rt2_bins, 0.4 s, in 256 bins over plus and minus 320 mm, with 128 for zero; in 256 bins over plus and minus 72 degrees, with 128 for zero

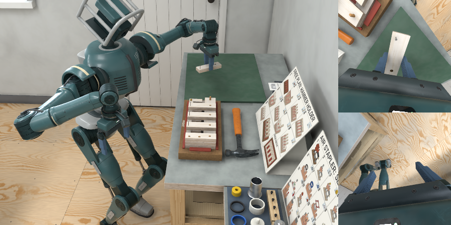R 344 -338 1042, 0 0 -100, 0 -100 0, 110. L 310 389 1033, 0 1 -100, -86 51 0, 37. Base. Camera 1142 -1074 1899, -49 66 -56, 81 58 -3

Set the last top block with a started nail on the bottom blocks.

0 128 128 128 128 128 128 0 143 92 126 129 128 97 190 128 128 128
